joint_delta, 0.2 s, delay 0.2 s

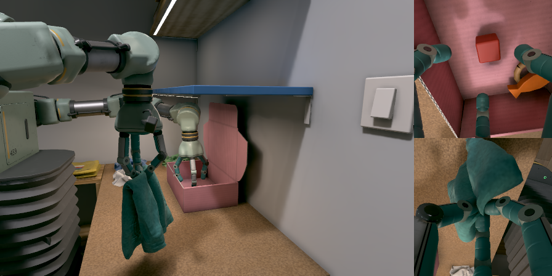R joints 118 54 -102 107 -111 118 27, 449 -297 216, 0 0 -100, -96 26 0, 3, tips 0 -12 145, 8 4 143, -7 4 143. L joints 95 11 -102 61 -112 97 46, 624 63 70, 5 0 -100, 90 43 5, 80, tips 0 48 147, 42 -24 146, -41 -24 146. Torso joints 263. Base. Camera 463 -840 385, 23 96 -17, 97 -23 1

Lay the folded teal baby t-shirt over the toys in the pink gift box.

R500500500500500500500508t500519488i478488483m522488483 L507518488530518493348501t500500500i500500500m500499500 B500500500
